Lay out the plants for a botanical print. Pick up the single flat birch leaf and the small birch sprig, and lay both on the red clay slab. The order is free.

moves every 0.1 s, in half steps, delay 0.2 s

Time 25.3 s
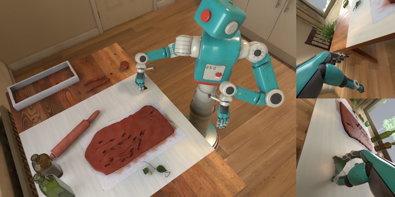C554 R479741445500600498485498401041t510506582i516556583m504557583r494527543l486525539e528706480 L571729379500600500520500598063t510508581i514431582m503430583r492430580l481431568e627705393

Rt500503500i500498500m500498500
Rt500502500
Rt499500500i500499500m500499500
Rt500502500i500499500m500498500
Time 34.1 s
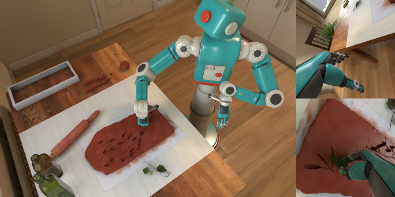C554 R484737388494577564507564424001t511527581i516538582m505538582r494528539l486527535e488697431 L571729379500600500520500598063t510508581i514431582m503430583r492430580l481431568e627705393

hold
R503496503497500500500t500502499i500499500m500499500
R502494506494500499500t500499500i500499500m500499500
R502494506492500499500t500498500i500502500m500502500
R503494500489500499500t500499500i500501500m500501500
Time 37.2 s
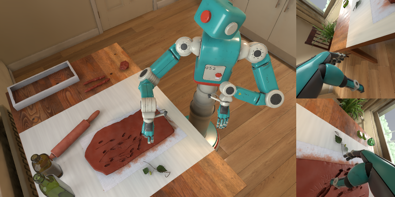C554 R492719354499599514492514401052t510500582i516562583m504562583r494527543l486526540e492695418 L571729379500600500520500598063t510508581i514431582m503430583r492430580l481431568e627705393

R524482429497510503500
R520486440497506503500
R516488451498504501500
R512490461
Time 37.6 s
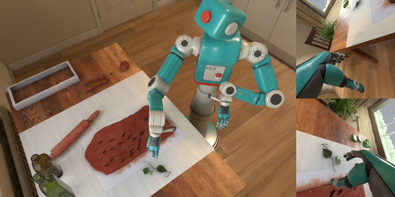C554 R497715336498599513481512403052t510500582i516562583m504562583r494527543l486526540e503689401 L572729379500600500520500598063t510508581i514431582m503430583r492430580l481431568e627705393

R509494480
R505496496
hold
hold
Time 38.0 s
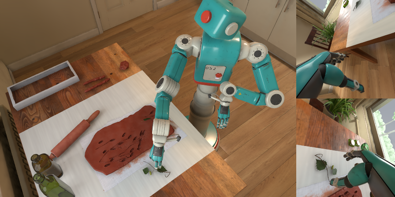C554 R500713326498599512479512403052t510500582i516562583m504562583r494527543l486526540e511679393 L572730379500600500520500598063t510508581i514431582m503430583r492430580l481431568e627705393

hold
hold
R502500506 L501500502
R502510506e506508498 L501508502e499522514
R503524507e505530496 L500524503e494552528
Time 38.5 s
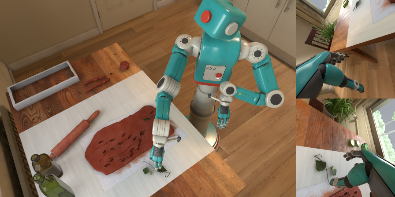C554 R500713326498599512479512403052t510500582i516562583m504562583r494527543l486526540e512679392 L572730379500600500520500598063t510508581i514431582m503430583r492430580l481431568e627705393

R503540507e505546496 L500540503e492568535
R502550506e505550496 L501550502e492570538
R502548506e502548496 L501548502500500500500e492564532
R502538506500500500500e500546497 L500540503e491558523
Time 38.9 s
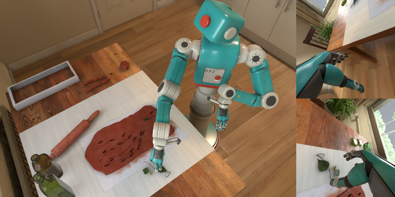C554 R500720326498599512479512403052t510500582i516562583m504562583r494527543l486526540e512685392 L572736379500600500520500598063t510508581i514431582m503430583r492430580l481431568e626714398

R502536506e502546496 L500538503e489556522
R502534506e502546496 L501536502e488556523
R501530504e499546496 L501532502e485558525
R501520504e499540496 L501522502e476558525
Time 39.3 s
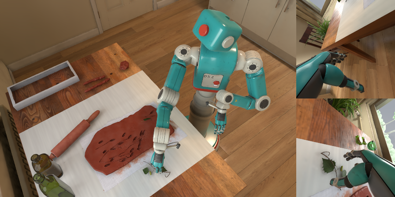C554 R500729326498599513479512403052t510500582i516562583m504562583r494527543l486526540e512697392 L572746379500600500520500598063t510508581i514431582m503430583r492430580l481431568e625728405

Re502522496 Le479536522
hold
hold
R502500506
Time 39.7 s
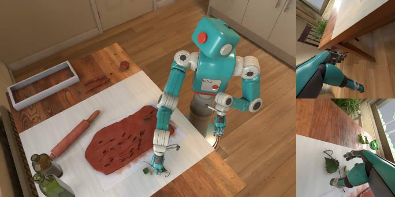C554 R500733326498599512479512403052t510500582i516562583m504562583r494527543l486526540e511705392 L572749379500600501520499598063t510508581i514431582m503430583r492430580l481431568e621739410

hold
R501500504
R501504504
R504506505
R504508505498500501500
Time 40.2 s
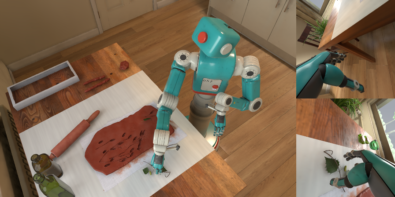C554 R500733326498599513479512403052t510500582i516562583m504562583r494527543l486526540e511705392 L572749379500600500520500598063t510508581i514431582m503430583r492430580l481431568e621739411

R502510506
R502510506
R504508505
R503508503
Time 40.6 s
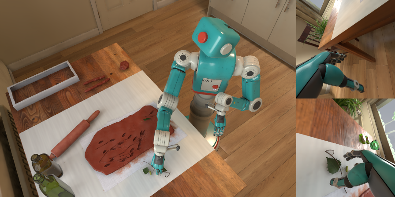C554 R500735326498599512479511403052t510500582i516562583m504562583r494527543l486526540e511706392 L572749379500600500520500598063t510508581i514431582m503430583r492430580l481431568e621739411

R501508504
R502508506
R502508506
R501510504
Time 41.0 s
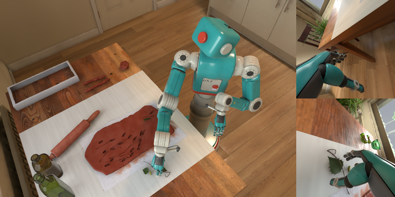C554 R500737326498599512479511403052t510500582i516562583m504562583r494527543l486526540e512707392 L572749379500600500520500598063t510508581i514431582m503430583r492430580l481431568e621739411

R501510504
R503508503
R503508503
R502508506
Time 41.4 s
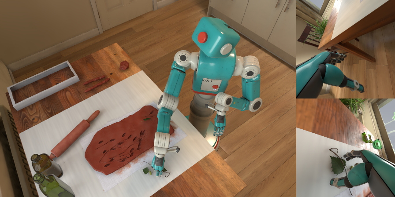C554 R500740326498599512479511403052t510500582i516562583m504562583r494527543l486526540e512708393 L572749379500600500520500598063t510508581i514431582m503430583r492430580l481431568e621739411

R502506506
R501498504m501500500
hold
hold
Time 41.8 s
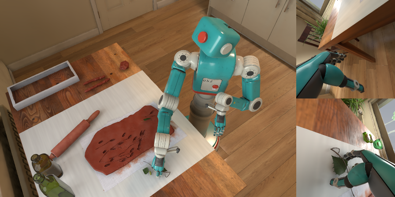C554 R501741326498599511479511403052t510500582i516562583m504563582r494527543l486526540e512708393 L572749379500600500520500598063t510508581i514431582m503430583r492430580l481431568e621739411

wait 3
Rt500502500i500499500m500499500
R502496506t500508500i500496500m500496500r500500499l501500499
Rt500505500i500495500m500495500r499500500l501500500
Rt500504500i500495500m500495500
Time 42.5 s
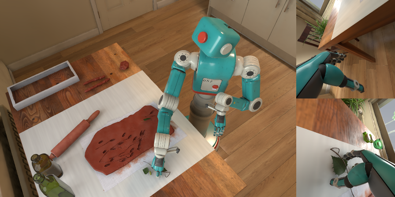C554 R500741326498599512479511403052t510500582i516562583m504562583r494527543l486526540e512708393 L572749379500600500520500598063t510508581i514431582m503430583r492430580l481431568e621739411

Rt500502500i500496500m500495500r500500501
Rt500506500m500498500r501500500
Rt500501500m500499500r501500500
Rt500504500i500497500m500498500r500500499
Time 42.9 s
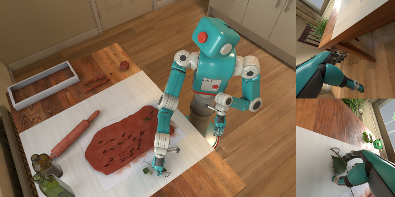C554 R500741327498599512479511403040t510506582i516556583m504556583r493527543l486526539e512708393 L572749379500600500520500598063t510508581i514431582m503430583r492430580l481431568e621739411

Rt500501500i500499500m500499500r499500500
Rt500503500i500498500m500498500
R501500504t500501500
Rt500503500i500498500m500498500
Rt500499500m500498500
Rt500502500i500498500m500498500
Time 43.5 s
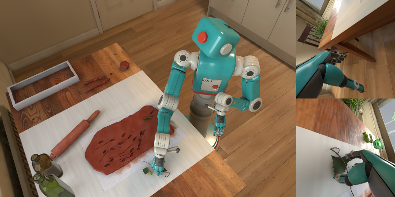C554 R500741327498599512479511403032t510511582i516553583m504554583r493526543l486526540e512708393 L572749379500600500520500598063t510508581i514431582m503430583r492430580l481431568e621739411

Rt500505500i500495500m500495500
Rt500505500i500495500m500495500
Rt500505500i500495500m500495500
Rt500502500i500499500m500499500
Rt501508498i500497499m500497499r500500499l500500499
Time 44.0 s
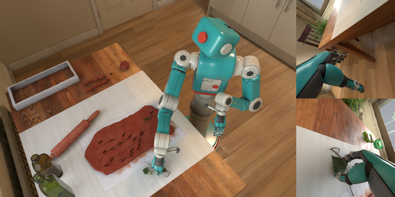C554 R500741326498599512479511403024t510515582i516548583m504549583r493526543l486526540e512708393 L572749379500600500520500598063t510508581i514431582m503430583r492430580l481431568e621739411

Rt500501500i500499500m500499500r500500501
Rt500506498i500497499m500497499r500500499
Rt499497501i500500501m500500501
Rt500502500i500499500m500499500r501500500
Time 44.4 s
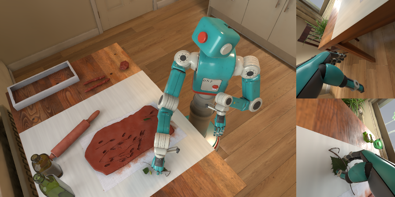C554 R500741326498599512479511403015t510520581i516545582m504545582r493526543l486526539e512708393 L572749379500600500520500598063t510508581i514431582m503430583r492430580l481431568e621739411

Rt500504499i499498500m500498500r500500499l500500499
Rt501504499m500497499r500500498l500500498
Rt500501500
Rt500498500
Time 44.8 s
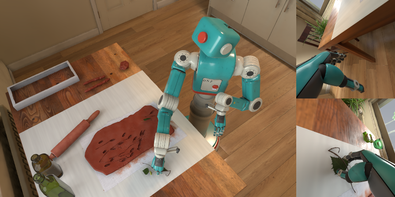C554 R500741326498599512479511403013t510521582i516544583m504544582r494526543l486526538e512708393 L572749379500600500520500598063t510508581i514431582m503430583r492430580l481431568e621739411

Rt500497500i501500500m500501500r500501500
Rt500497500i501501500l500500501
R502498506
Rr500500501
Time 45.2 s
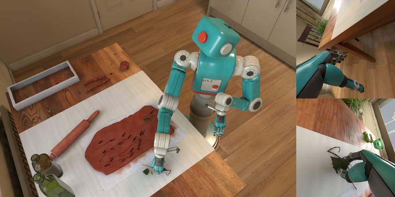C554 R500741326498599512479511403011t510521581i515542582m504543582r494527541l486526537e512708393 L572749379500600500520500598063t510508581i514431582m503430583r492430580l481431568e621739411

R502498506
hold
Rt500501500i500499500m500499500
Rt500507499i499498500m500497500
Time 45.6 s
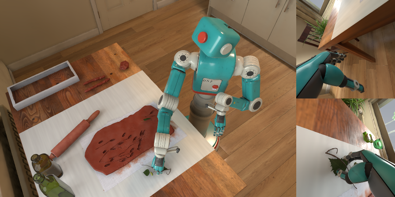C554 R500741327498599512479511403013t510520581i516543582m504543582r494527542l486526538e512709393 L572749379500600500520500598063t510508581i514431582m503430583r492430580l481431568e621739411

Rt500499501i500500501m500500501
Rt500502501i500496501m500496501r500500502l501500502
Rt500501501
Rt500503501i500494500m500495500
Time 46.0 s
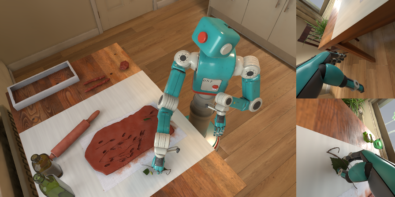C554 R500741327498599512479511403009t510523581i515542583m504542582r494527542l486526538e512709393 L572749379500600500520500598063t510508581i514431582m503430583r492430580l481431568e621739411

Rt500499500i500494500m500494500
R501498504i500498499m500494499
Rt500500499i500499499m500494499
Rt501510498i499495498m499498499r500500499l500500499
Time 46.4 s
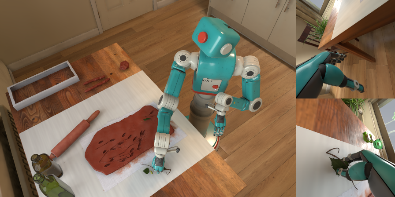C554 R501741327498599512479511403007t510522583i516539584m504538583r494527544l486526540e512709393 L572749379500600500520500598063t510508581i514431582m503430583r492430580l481431568e621739411

Rt501514496i499496498m499499498r500500498l500500498
Rt501513497
R501498504t501511497i500499499r500500498l500500498
Rm500498499r500500498
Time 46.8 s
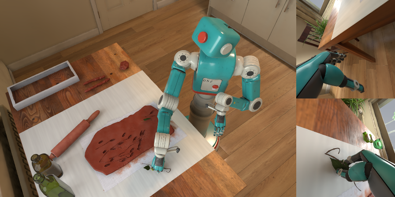C554 R501741327498599512479511403003t510521583i515534583m504534582r494527543l486526539e512708393 L572749379500600500520500598063t510508581i514431582m503430583r492430580l481431568e621739411

R501498504l500500498
hold
R501498504
R501496504r500501499l500501499
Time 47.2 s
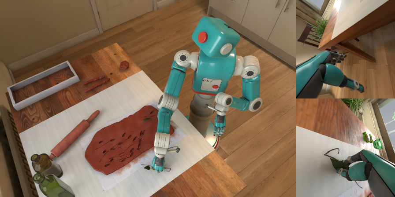C554 R500740327498599512479511403003t509522583i516534583m504535582r494527541l486526537e512708393 L572749379500600500520500598063t510508581i514431582m503430583r492430580l481431568e621739411

hold
R503496503
hold
R501496504
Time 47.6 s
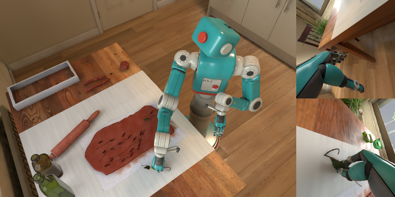C554 R500740327498599512479511403002t509523582i516534583m504535582r494528540l486527535e512709393 L572749379500600500520500598063t510508581i514431582m503430583r492430580l481431568e621739411

R501496504
hold
R504496505
hold
hold
